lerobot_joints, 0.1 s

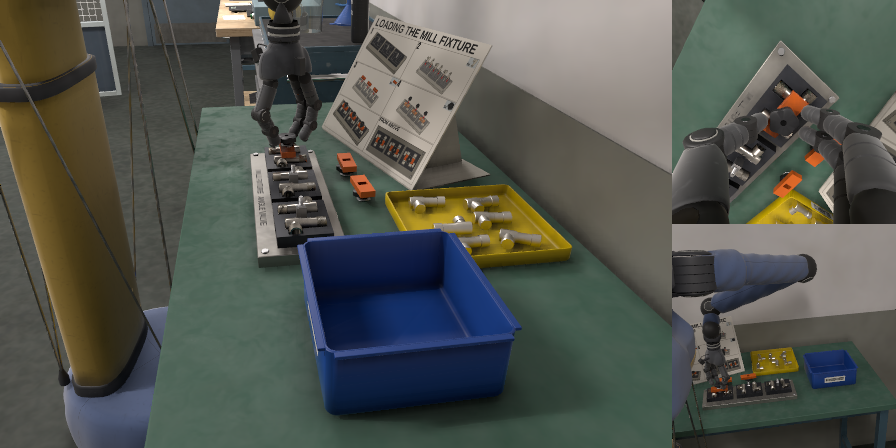R joints 78 42 -118 135 -70 -31 135, 409 -193 91, -1 0 -100, 71 71 0, 43, tips 0 -33 177, 15 32 178, -15 32 178. Torso joints 933. Base. Camera 485 -1256 456, 2 88 -47, 100 -2 0
{"j1.pos": 78.5, "j2.pos": 42.2, "j3.pos": -117.7, "j4.pos": 135.5, "j5.pos": -70.0, "j6.pos": -30.8, "j7.pos": 134.9, "grip.pos": 28, "thumb_x.pos": 0.0, "thumb_y.pos": -33.2, "thumb_z.pos": 176.6, "index_x.pos": 15.2, "index_y.pos": 31.8, "index_z.pos": 178.2, "middle_x.pos": -15.2, "middle_y.pos": 31.8, "middle_z.pos": 178.3, "t1.pos": 933.2, "forward.pos": 0.0, "left.pos": 0.0, "turn_left.pos": 0.0}

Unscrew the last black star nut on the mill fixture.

{"j1.pos": 78.3, "j2.pos": 42.3, "j3.pos": -117.8, "j4.pos": 135.5, "j5.pos": -69.8, "j6.pos": -31.0, "j7.pos": 134.7, "grip.pos": 21, "thumb_x.pos": 0.0, "thumb_y.pos": -27.9, "thumb_z.pos": 176.6, "index_x.pos": 15.2, "index_y.pos": 27.4, "index_z.pos": 178.2, "middle_x.pos": -15.2, "middle_y.pos": 26.0, "middle_z.pos": 178.3, "t1.pos": 933.3, "forward.pos": 0.0, "left.pos": 0.0, "turn_left.pos": 0.0}
